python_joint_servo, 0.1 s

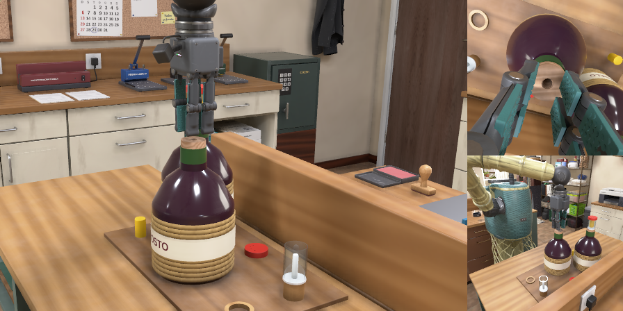R joints 139 29 52 98 -50 -77 50, 726 -100 287, 0 0 -100, -1 100 0, 26. Torso joints 516. Camera 246 -979 516, 52 81 -28, 85 -53 2
arm.servo_j([2.419, 0.499, 0.899, 1.710, -0.865, -1.343, 0.866])
arm.gripper.move(0.026)
torso.move(0.516)

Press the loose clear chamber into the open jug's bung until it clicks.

arm.servo_j([2.413, 0.526, 0.895, 1.672, -0.876, -1.375, 0.819])
arm.gripper.move(0.045)
torso.move(0.518)
